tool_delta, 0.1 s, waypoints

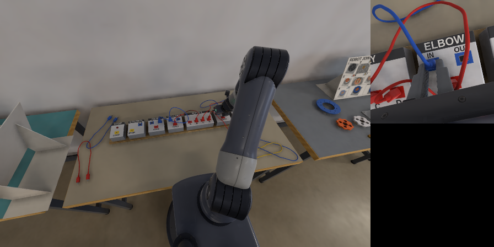R 220 692 590, -11 89 44, 97 0 24, 15. Base. Head -10 54. Camera 770, 0 81 59, 100 0 0

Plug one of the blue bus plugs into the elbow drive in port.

R501500498500500500511 B500500500 E505501
